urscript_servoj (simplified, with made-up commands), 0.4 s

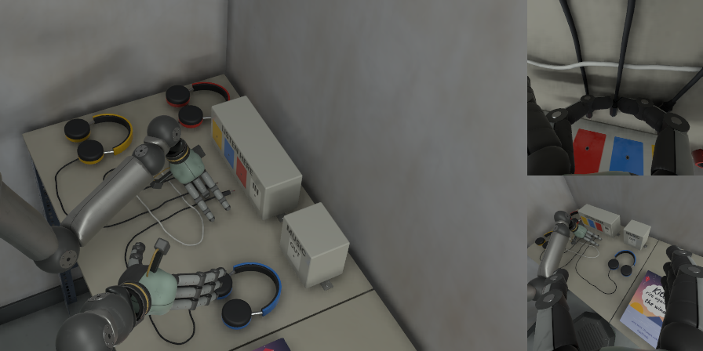R joints 86 45 -55 137 -66 -10 -145, 467 17 1259, 44 72 -54, 84 -54 -2, 126, tips 0 -75 145, 23 74 147, 0 74 147, -23 74 147. L joints 21 0 43 93 15 -92 -123, 543 518 852, 37 1 -93, -39 91 -14, 6, tips 0 13 127, 23 -103 129, 0 -11 130, -23 -103 129. Torso joints 793. Base. Camera 458 -733 2374, 12 64 -76, 99 -11 6
right: servoj([1.5055, 0.7774, -0.9574, 2.3841, -1.1598, -0.1819, -2.5389])
right: rq_move(0)
right: set_thumb([0.000, -0.075, 0.145])
right: set_index([0.023, 0.074, 0.147])
right: set_middle([0.000, 0.074, 0.147])
right: set_ring([-0.023, 0.074, 0.147])
left: servoj([0.3682, 0.0050, 0.7464, 1.6174, 0.2573, -1.6013, -2.1505])
left: rq_move(244)
left: set_thumb([0.000, 0.013, 0.127])
left: set_index([0.023, -0.103, 0.129])
left: set_middle([0.000, -0.011, 0.130])
left: set_ring([-0.023, -0.103, 0.129])
set_torso([0.793])
set_base([0.000, 0.000, 0.0000])

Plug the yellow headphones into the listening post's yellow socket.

right: servoj([1.5065, 0.7763, -0.9574, 2.3827, -1.1605, -0.1812, -2.5386])
left: servoj([0.3698, 0.0006, 0.7505, 1.6115, 0.2566, -1.5975, -2.1525])
left: rq_move(255)
left: set_thumb([0.000, 0.004, 0.123])
left: set_index([0.023, -0.097, 0.134])
left: set_middle([0.000, 0.007, 0.120])
left: set_ring([-0.023, -0.097, 0.134])
set_base([0.000, 0.000, -0.0007])
